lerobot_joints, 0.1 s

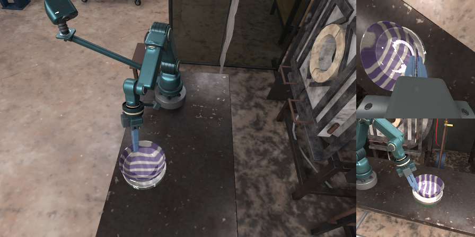R joints 10 19 102 6 37 47, 350 -85 757, 39 0 -92, -81 -48 -34, 3. Camera 742 97 1480, -59 -5 -80, -9 100 1
{"j1.pos": 9.6, "j2.pos": 18.6, "j3.pos": 102.1, "j4.pos": 6.2, "j5.pos": 36.9, "j6.pos": 47.4, "grip.pos": 3}

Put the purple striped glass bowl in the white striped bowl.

{"j1.pos": 9.9, "j2.pos": 20.6, "j3.pos": 105.0, "j4.pos": 7.8, "j5.pos": 31.8, "j6.pos": 45.5, "grip.pos": 0}
